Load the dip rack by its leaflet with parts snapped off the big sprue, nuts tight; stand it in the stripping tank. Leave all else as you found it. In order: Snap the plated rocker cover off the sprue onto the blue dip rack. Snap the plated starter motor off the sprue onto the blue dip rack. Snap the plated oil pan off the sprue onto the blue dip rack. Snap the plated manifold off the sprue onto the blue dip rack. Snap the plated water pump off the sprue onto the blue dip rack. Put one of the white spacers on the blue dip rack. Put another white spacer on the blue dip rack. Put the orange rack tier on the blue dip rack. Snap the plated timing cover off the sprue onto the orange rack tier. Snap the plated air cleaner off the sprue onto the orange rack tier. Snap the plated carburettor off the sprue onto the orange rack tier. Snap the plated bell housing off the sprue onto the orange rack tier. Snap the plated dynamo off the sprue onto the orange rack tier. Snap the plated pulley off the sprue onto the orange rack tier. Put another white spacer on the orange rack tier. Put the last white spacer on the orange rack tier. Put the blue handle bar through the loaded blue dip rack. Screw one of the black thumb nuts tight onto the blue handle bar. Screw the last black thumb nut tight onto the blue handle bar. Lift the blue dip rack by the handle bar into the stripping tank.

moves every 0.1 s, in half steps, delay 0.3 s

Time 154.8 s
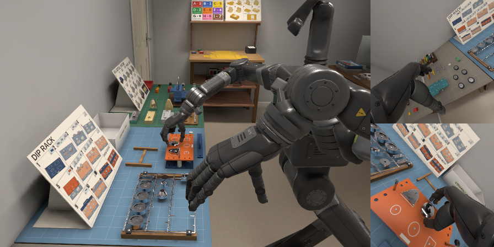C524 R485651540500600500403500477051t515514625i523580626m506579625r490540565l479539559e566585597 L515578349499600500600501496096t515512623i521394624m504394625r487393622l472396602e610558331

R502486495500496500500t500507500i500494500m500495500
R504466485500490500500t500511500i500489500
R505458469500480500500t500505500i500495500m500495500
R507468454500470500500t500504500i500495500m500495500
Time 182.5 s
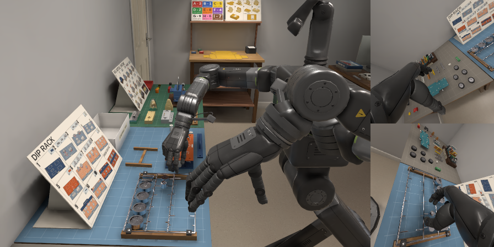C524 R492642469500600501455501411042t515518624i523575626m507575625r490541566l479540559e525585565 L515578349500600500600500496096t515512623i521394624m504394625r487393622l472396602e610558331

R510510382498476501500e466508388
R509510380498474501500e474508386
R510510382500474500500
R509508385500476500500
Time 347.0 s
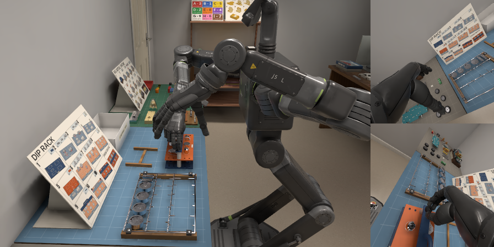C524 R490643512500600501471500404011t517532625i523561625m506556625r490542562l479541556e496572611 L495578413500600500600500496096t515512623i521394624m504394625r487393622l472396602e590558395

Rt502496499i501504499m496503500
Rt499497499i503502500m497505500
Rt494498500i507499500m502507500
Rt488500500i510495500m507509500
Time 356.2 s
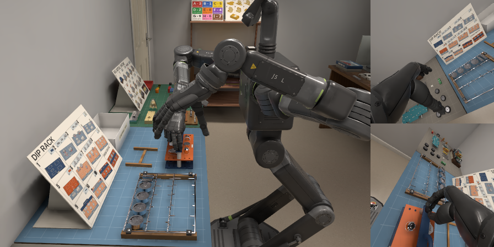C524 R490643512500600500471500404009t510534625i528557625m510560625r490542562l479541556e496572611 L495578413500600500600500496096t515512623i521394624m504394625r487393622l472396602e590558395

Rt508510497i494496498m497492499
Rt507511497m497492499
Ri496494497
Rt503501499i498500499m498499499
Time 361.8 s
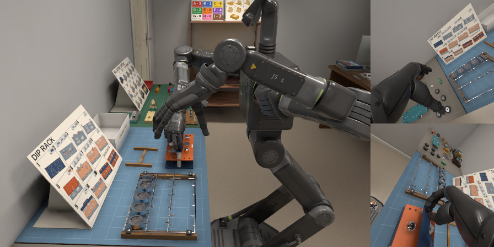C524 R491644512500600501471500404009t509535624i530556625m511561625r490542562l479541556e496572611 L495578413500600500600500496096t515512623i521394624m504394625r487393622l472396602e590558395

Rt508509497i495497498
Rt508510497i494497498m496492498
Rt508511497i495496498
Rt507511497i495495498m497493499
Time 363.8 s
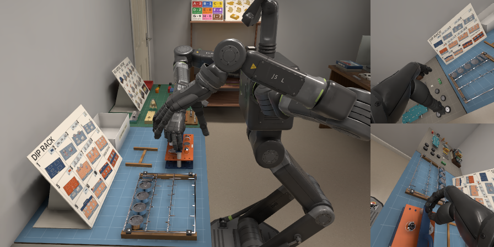C524 R491644512500600500471500404009t509535624i529556625m511561625r490542562l479541556e496572611 L495578413500600500600500496096t515512623i521394624m504394625r487393622l472396602e590558395

Rt508509497i495497498m496493498
Rt508510497i494496498m496492498
Rt507511497i495496498m497492498
Rt506511497i495495498
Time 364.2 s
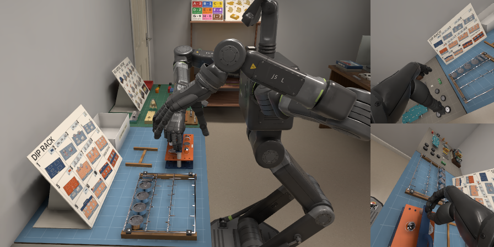C524 R490644512500600501471500404010t513534625i527559625m509559625r490542562l479541556e496572611 L495578413500600500600500496096t515512623i521394624m504394625r487393622l472396602e590558395

Rm498493499
Rt503500499i499501499m497499500
Rt503497499i501504499m495501500
Rt502496500i502504500m496503500
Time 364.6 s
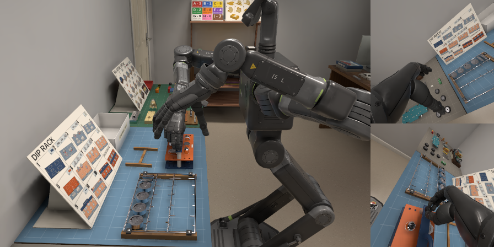C524 R490644512500600501471500404011t519533625i521562625m506555625r490542562l479541556e496572611 L495578413500600500600500496096t515512623i521394624m504394625r487393622l472396602e590558395

Rt497497500i505501500m499505500
Rt491498500i508497500m504508500
Rt487501500i510493500m508509500
Rt490503500i506493500m508506500
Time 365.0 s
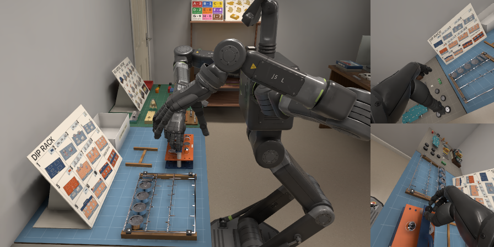C524 R491644512500600501471501404016t521530624i521566625m501556625r490542562l479541556e496572611 L495578413500600500600500496096t515512623i521394624m504394625r487393622l472396602e590558395

Rt495506500i502493500m506501500
Rt502510499i497493499m503495499
Rt505512498i495492499m500492499
Rt507509498i495495498m499492498
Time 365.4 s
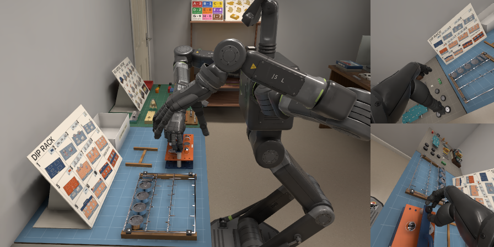C524 R491644512500600501471500404017t509530625i531560625m508564625r490542562l479541556e496572611 L495578413500600500600500496096t515512623i521394624m504394625r487393622l472396602e590558395

hold
Rt507508498i496496498m498493498
Rt507509497i495496498m497493498
Rt508509497i495496498m496493498
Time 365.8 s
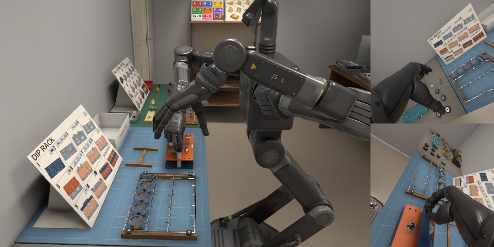C524 R491644512500600500471500404009t510535625i529557625m511561625r490542562l479541556e496572611 L495578413500600500600500496096t515512623i521394624m504394625r487393622l472396602e590558395

Rt508510497i494496498m496493498
Rt508511497i495495498m497493499
Ri495495498m498493499
Rt505512496m498493498
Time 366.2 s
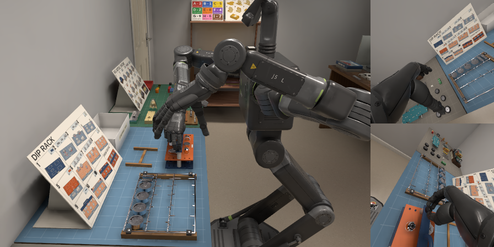C524 R490644512500600501471500404011t514533625i526560625m508558625r490542562l479541556e496572611 L495578413500600500600500496096t515512623i521394624m504394625r487393622l472396602e590558395

Rt503501499i498500499m498499500
Rt502498499i500503499m496501500
Rt502496499i500504499m496502500
Rt499497500i503502500m497504500
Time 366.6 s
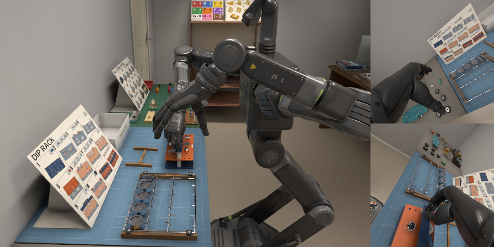C524 R490644512500600501471500404010t520533625i521562626m505554625r490542562l479541556e496572611 L495578413500600500600500496096t515512623i521394624m504394625r487393622l472396602e590558395

Rt493498500i507499500m502507500
Rt488500500i510495500m507509500
Rt488502500i508493500m509508500
Rt493504500i504493500m507503500
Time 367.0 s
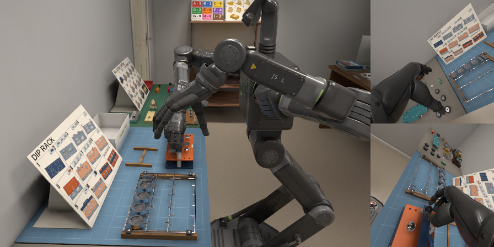C524 R491644512500600501471500404017t521529624i522566625m501557625r490542562l479541556e496572611 L495578413500600500600500496096t515512623i521394624m504394625r487393622l472396602e590558395

Rt499508499i499493499m504497499
Rt504512499i495492499m501493499
Rt505512498i494493498m499492499
Rt507508499i496496499m498493499
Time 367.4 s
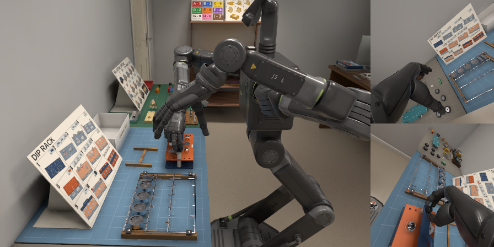C524 R491644512500600501471500404015t508531624i532558625m510565625r490542562l479541556e496572611 L495578413500600500600500496096t515512623i521394624m504394625r487393622l472396602e590558395

Rt507508498i496496498
Rt508508498i496497498m498493498
Rt508509497i495497498m497493498
Rt508510497i495496498m497493498
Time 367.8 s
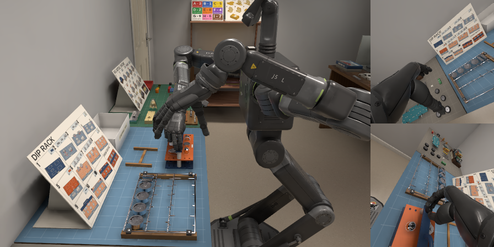C524 R491644512500600501471500404009t510534625i529557625m510560625r490542562l479541556e496572611 L495578413499600500600501496096t515512623i521394624m504394625r487393622l472396602e590558395

Ri494496498m497493498
Rt506511497i495495498m497493499
Rt505512496i495495497m498493498
Rt504512496m498493498
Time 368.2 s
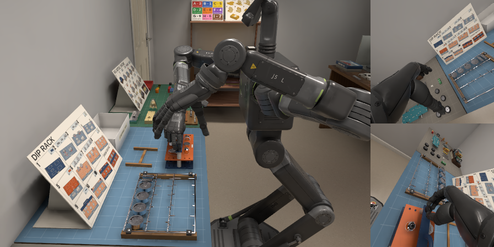C524 R490644512500600501471500404011t515533625i525560625m508558625r490542562l479541556e496572611 L495578413500600500600500496096t515512623i521394624m504394625r487393622l472396602e590558395

Rt503499499i499502499m497500500
Rt502496500i501504500m495503501
Rt500496500i503503500m496504501
Rt495497500i506500500m500507500
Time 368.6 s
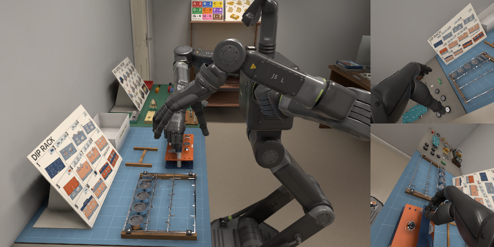C524 R490644512500600501471501404009t520533625i520562625m505553625r490542562l479541556e496572611 L495578413500600500600500496096t515512623i521394624m504394625r487393622l472396602e590558395

Rt490499500i509496500m505508500
Rt487502500i509493500m509509500
Rt491504500i506493500m508505500
Rt497507499i501493499m505500499
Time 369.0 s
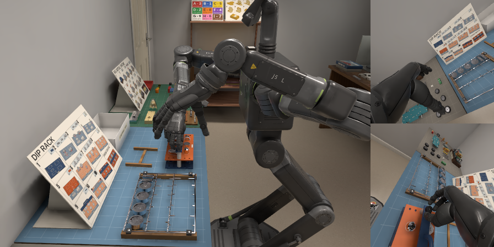C524 R491644512500600501471500404018t519529625i524565625m501558625r490542562l479541556e496572610 L495578413500600500600500496096t515512623i521394624m504394625r487393622l472396602e590558395

Rt503510499i496493499m502494499
Rt505512498i494493499m500492499
Rt507509498i495495499m499492498
Ri496496499
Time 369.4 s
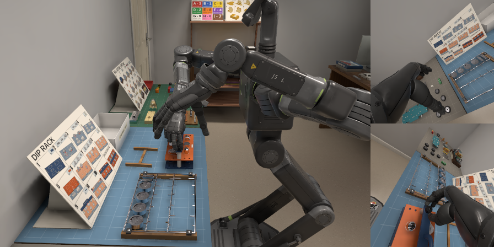C524 R491644512500600501471500404012t508533624i531557624m510564625r490542562l479541556e496572611 L495578413500600500600500496096t515512623i521394624m504394625r487393622l472396602e590558395

Rt508508498i496496498
Ri496497498m497493498
Rt508510497i495497497m496493498
Rt508510497i495496498m496492499
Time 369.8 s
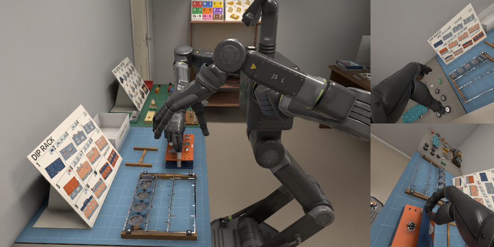C524 R490644512500600501471500404010t510534625i528557625m511560625r490542562l479541556e496572611 L495578413500600500600500496096t515512623i521394624m504394625r487393622l472396602e590558395

Rt508511497i495496498m497492499
Ri495495498m498492499
Rt505512496m498493498
Rt503500500i498501500m497499500
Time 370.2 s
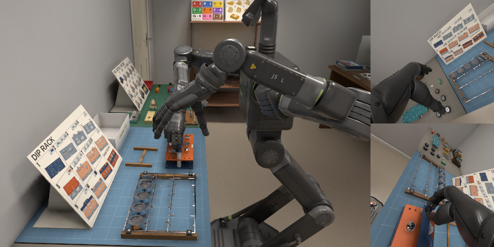C524 R490644512500600501471500404011t516533625i524560625m507557625r490542562l479541556e496572611 L495578413500600500600500496096t515512623i521394624m504394625r487393622l472396602e590558395

Rt502497500i500504500m495502500
Rt501496499i501504499m496503500
R501500502t498497499i504502499m498505500
Rt492498500i508498500m503507500
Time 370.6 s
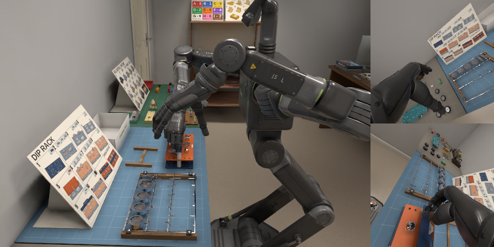C524 R490644512500600501471500404011t520532625i520563625m504553625r490542562l479541556e496572611 L495578413500600500600500496096t515512623i521394624m504394625r487393622l472396602e590558395

Rt488501500i510494500m508509500
Rt488502500i508493500m509507500
Rt494505500i503493500m506502500
Rt501509499i498493499m503496499
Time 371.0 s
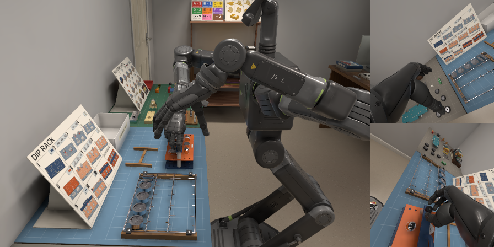C524 R491644512500600501471500404019t516529625i526565625m502560625r490542562l479541556e496572611 L495578413500600500600500496096t515512623i521394624m504394625r487393622l472396602e590558395

Rt505512498i495492499m501492499
Rt507510498i495495499m499492498
Rm499493498
Rt507508498i496496498m498493498
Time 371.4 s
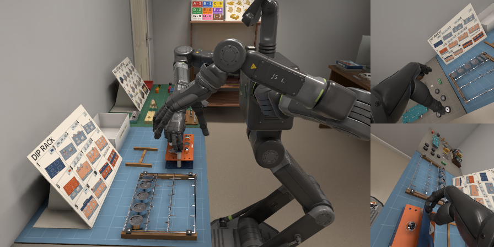C524 R491644512500600501471500404010t509534624i531556625m510562625r490542562l479541556e496572611 L495578413500600500600500496096t515512623i521394624m504394625r487393622l472396602e590558395

Rt507509498i496496498m498493498
Rt508509497i495497498m496493498
Rt508509497i494496498m496492498
Rt508510497i494496498
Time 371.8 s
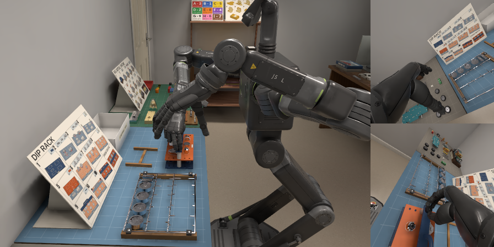C524 R490644512500600500471500404010t511534625i528557625m511560625r490542562l479541556e496572611 L495578413500600500600500496096t515512623i521394624m504394625r487393622l472396602e590558395

Rt507511497i495495498m497492499
Ri496494497
Rt503501499i498500499m498498500
Rt502498500i499502500m496501500
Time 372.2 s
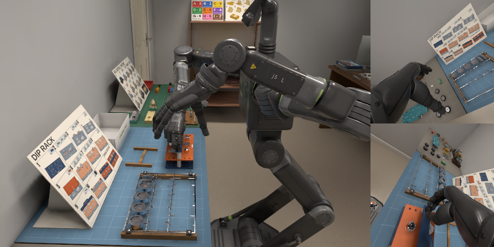C524 R490644512500600501471500404011t517533625i523561626m507557625r490542562l479541556e496572611 L495578413500600500600500496096t515512623i521394624m504394625r487393622l472396602e590558395

Rt502496500i500504500m495502500
Rt500497500i502502500m496503500
Rt495497500i506499500m501506500
Rt489500500i510495500m506508500
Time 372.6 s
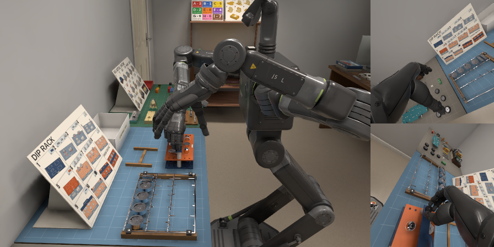C524 R490644512500600501471500404013t520531625i520564625m503555625r490542562l479541556e496572611 L495578413500600500600500496096t515512623i521394624m504394625r487393622l472396602e590558395

Rt487502500i509493500m509508500
Rt492504499i505493499
Rt498508499i500493499m505499499
Rt504511498i496493498m502493498
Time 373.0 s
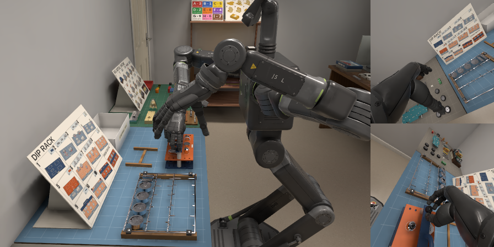C524 R491644512500600501471500404019t514529625i528563626m504562625r490542562l479541556e496572611 L495578413500600500600500496096t515512623i521394624m504394625r487393622l472396602e590558395

Rt505512498i494493498m500491498
Rt507508499i495495499m499493499
Ri496496499m498493499
Rt508508498i496496498
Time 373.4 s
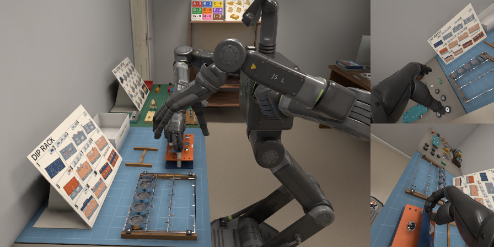C524 R491644512500600501471500404009t509535624i530556625m511561624r490542562l479541556e496572611 L495578413500600500600500496096t515512623i521394624m504394625r487393622l472396602e590558395

Ri495496498m497493498
Rt508509497i495496498m497493498
Rt508510497i494496498m496493498
Ri495495497m497493498
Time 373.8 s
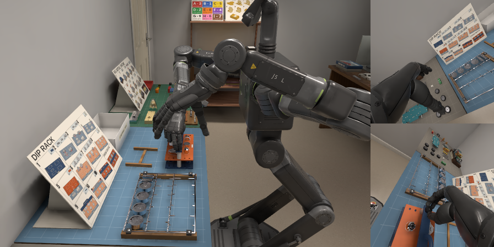C524 R490644512500600501471500404010t512534625i528558625m510559625r490542562l479541556e496572611 L495578413500600500600500496096t515512623i521394624m504394625r487393622l472396602e590558395

Rt506512496i495494497m497493498
Rm499494498
Rt502499499i498501499m497499500
Rt502496500i500504500m495502501
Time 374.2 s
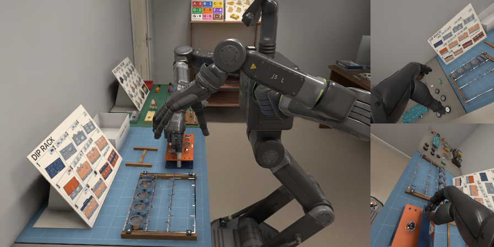C524 R490644512500600501471500404011t518533625i522562625m506556625r490542562l479541556e496572611 L495578413500600500600500496096t515512623i521394624m504394625r487393622l472396602e590558395

Rt501496500i502503500
Rt497497500i505501500m499506501
Rt491499500i509497500m504508500
Rt487501500i510494500m508509500
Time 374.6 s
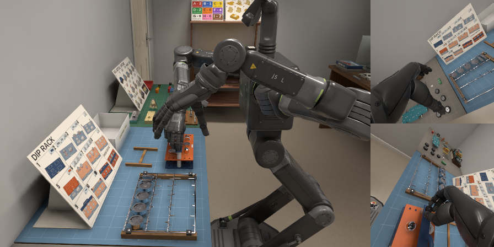C524 R491644512500600501471501404014t521531625i520565625m502555625r490542562l479541556e496572611 L495578413500600500600500496096t515512623i521394624m504394625r487393622l472396602e590558395

Rt489503500i506493500m509506500
Rt495506499i502493499m506501499
Rt502510499i497493499m503495499
Rt505512498i495492498m500492498
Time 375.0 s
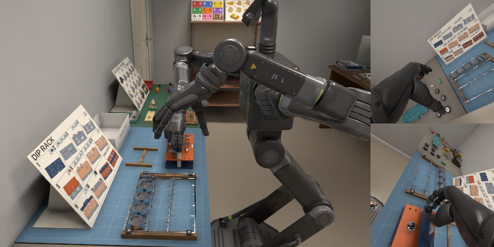C524 R491644512500600501471500404018t511529625i531562625m506564625r490542562l479541556e496572611 L495578413500600500600500496096t515512623i521394624m504394625r487393622l472396602e590558395

Rt507509498i495495499m499492498
Rt507508498
Rt507508498i496496498m498494498
Rt507509497i495497498m497493498
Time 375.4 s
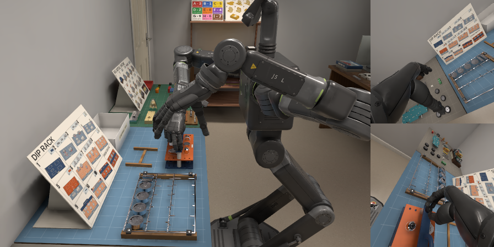C524 R491644512500600501471500404008t509535624i530556625m511561625r490542562l479541556e496572611 L495578413500600500600500496096t515512623i521394624m504394625r487393622l472396602e590558395

Rt508509497i495497498
Rt508510497i494497498m497492499
Rt508511497i495496498m497492499
Rt507511497i495495498m497492499
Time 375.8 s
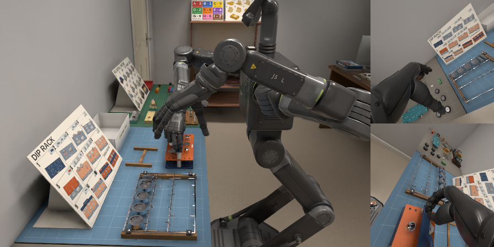C524 R491644512500600501471500404010t511534625i528558625m510560625r490542562l479541556e496572611 L495578413500600500600500496096t515512623i521394624m504394625r487393622l472396602e590558395

Rt506512497i496494498m498493498
Rt504501500i498501500m498499500
Rt504498500i499503500m496501500
Rt504497499i501504499m495502500
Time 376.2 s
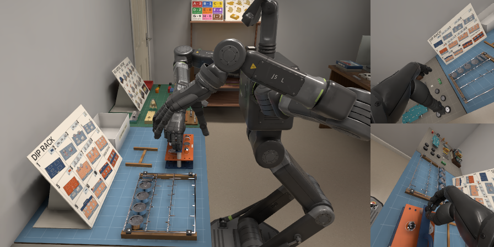C524 R490644512500600501471500404011t517533625i522561625m506555625r490542562l479541556e496572611 L495578413500600500600500496096t515512623i521394624m504394625r487393622l472396602e590558395

Rt500497499i503502499m497504500
Rt494498500i507499500m502507500
Rt488500500i509495500m507509500
Rt488502500i508493500m509508500
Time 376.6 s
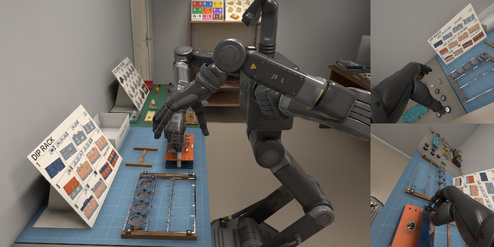C524 R491644512500600501471500404015t521530625i521565625m501555625r490542562l479541556e496572611 L495578413500600500600500496096t515512623i521394624m504394625r487393622l472396602e590558395

Rt493505500i504493500m507503500
Rt499508499i499493499m504497499
Rt504512499i495493499m501492499
Rt505512498i495493499m500492499
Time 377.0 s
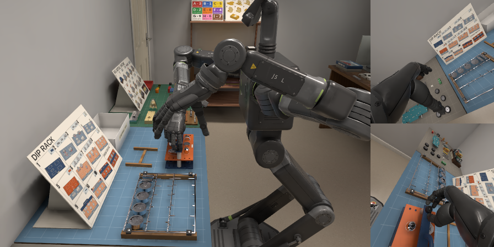C524 R491644512500600501471500404017t509530624i531560625m508565625r490542562l479541556e496572611 L495578413500600500600500496096t515512623i521394624m504394625r487393622l472396602e590558395

Rt507509498i496496499m499493498
Ri496496498
Rt508508498i496497498m497493498
Rt508509497i495497498
R499500503t509509497i495497498m496492498
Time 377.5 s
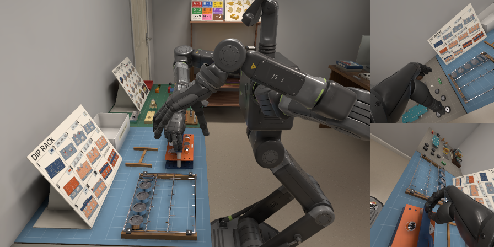C524 R491644512500600501471500404009t510535625i529556625m511561625r490542562l479541556e496572611 L495578413500600500600500496096t515512623i521394624m504394625r487393622l472396602e590558395

Rt509510497i494497498m496492498
Rt509511497i495496498m497491498
Ri495495498m498491498
Rm499492498
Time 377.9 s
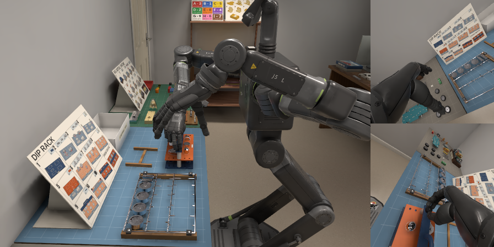C524 R491644512500600501471500404010t512534625i526558625m509560625r490542562l479541556e496572611 L495578413500600500600501496096t515512623i521394624m504394625r487393622l472396602e590558395

Rt504507498i498497499m498496499
Rt505501499i500502499m496499499
Rt506497499i500505499m495501499
Rt505497500i501504500
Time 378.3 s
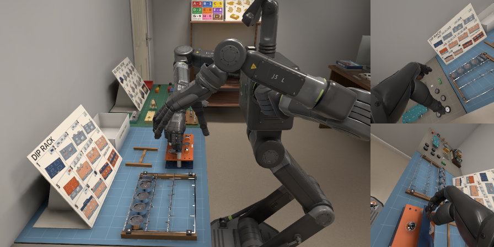C524 R491644512500600501472500404011t516532625i521561625m505556626r490542562l479541556e496572611 L495578413499600500600501496096t515512623i521394624m504394625r487393622l472396602e590558395

Rt500497500i503502500m499503500
Rt496498500i504499500m501504500
Rt495499500i505498500m503504501
Rt501500500i499500500m500499500
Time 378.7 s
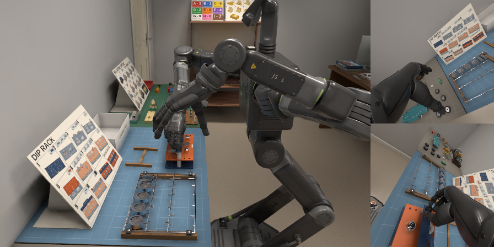C524 R490644512500600501471501404015t521530624i521566625m500556625r490542562l479541556e496572611 L495578413500600500600500496096t515512623i521394624m504394625r487393622l472396602e590558395

Rt499499500i499501500m502503500r500499501l500499501
Rt498499500i498501501m503507500r500498504l500498503
hold
Rm503505500r499500502
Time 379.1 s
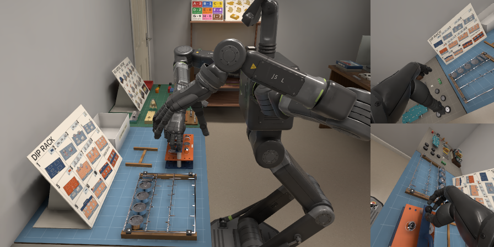C524 R490644512500600501471500404019t517528624i525565625m502559625r490542562l479541556e496572611 L495578413500600500600500496096t515512623i521394624m504394625r487393622l472396602e590558395

R502500499
Rt499506500i500494500m501495500
Rm501495500l501500501
Ri500493499m500495500r500500501
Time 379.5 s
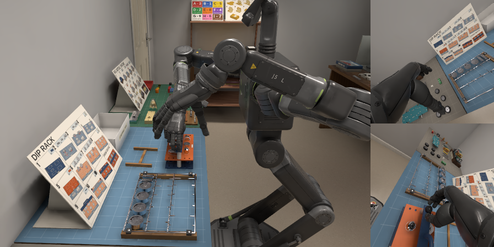C524 R490644512500600501471500404023t516528624i524566626m505566625r490540566l478539559e496572611 L495578413500600500600500496096t515512623i521394624m504394625r487393622l472396602e590558395

Rt500500499i500493500m500495500
Ri500498499m500495500
Rm500495500
Rt501507499i499495498m500498499r500500499
